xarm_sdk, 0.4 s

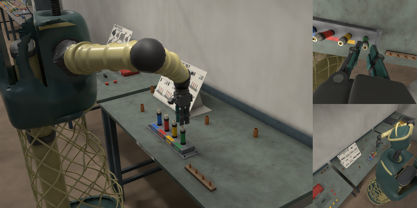R 536 -354 172, 0 0 -100, 5 -100 0, 26. Base. Camera -44 -1700 957, 29 86 -43, 94 -34 -5
arm.set_servo_cartesian([536.2, -353.6, 172.5, -180.0, -0.1, 2.7])
arm.set_gripper_position(197)
base.move(0.0, 0.0, 0.0)

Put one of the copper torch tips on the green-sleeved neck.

arm.set_servo_cartesian([536.0, -354.2, 172.2, -180.1, -0.1, 2.7])
base.move(-0.1, 0.0, -0.8)
